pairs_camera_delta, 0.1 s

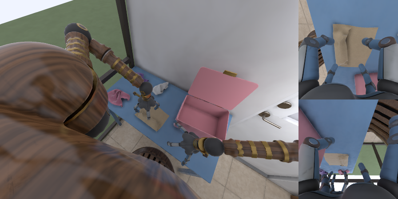R 200 292 745, -34 27 90, -93 3 -36, 119, tips 0 -69 181, 140 0 162, 0 69 181, -137 0 166. L -19 84 873, 0 53 85, -18 -84 52, 119, tips 0 70 179, 70 0 179, 0 -69 179, -69 0 178. Base. Head 35 58. Camera 1685, 0 -53 -85

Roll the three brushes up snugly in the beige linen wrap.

R: position x=+0 y=+0 z=+0 grip=+71 thumb thumb_x=+0 thumb_y=-37 thumb_z=-1 index index_x=-29 index_y=+0 index_z=+17 middle middle_x=+0 middle_y=+40 middle_z=-2 ring ring_x=+25 ring_y=+0 ring_z=+13 | L: position x=+0 y=+0 z=+0 rotation rx=-0.1 ry=-0.1 rz=+0.0 grip=-1 thumb thumb_x=+0 thumb_y=+0 thumb_z=+0 index index_x=+0 index_y=+0 index_z=+0 middle middle_x=+0 middle_y=+0 middle_z=+0 ring ring_x=-1 ring_y=+0 ring_z=+1 | base forward=+0 left=+0 turn_left=+0.0 | head pan=-0.1 tilt=+0.0
